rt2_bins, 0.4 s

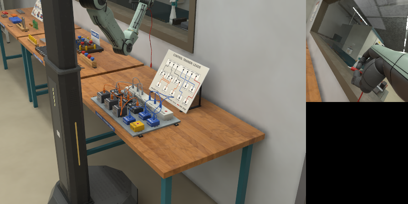R 652 422 497, 28 54 -79, 61 54 58, 0, tips 24 46 128, 24 70 131, 8 54 75, -13 51 68. Base. Camera -720 -1841 1078, 48 76 -44, 85 -53 1

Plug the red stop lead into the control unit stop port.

0 128 128 128 128 128 128 254 128 128 128 128 128 128 128 128 128 128 128 128 128 128 128
